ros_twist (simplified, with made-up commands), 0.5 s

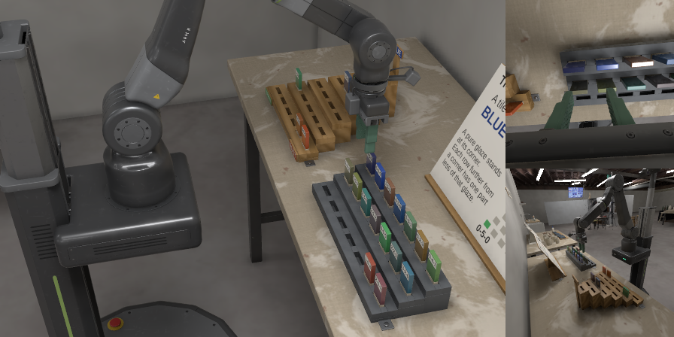R 537 -75 985, 0 0 -100, 0 -100 0, 45. Base. Camera 88 -1206 1802, 14 79 -59, 98 -20 -3

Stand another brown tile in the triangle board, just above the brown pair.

twist: {linear: {x: -0.062, y: -0.232, z: -0.021}, angular: {x: 0.00, y: 0.00, z: 0.00}}
gripper: {position: 0.045}
cmd_vel: {linear: {x: 0.000, y: 0.000}, angular: {z: 0.000}}
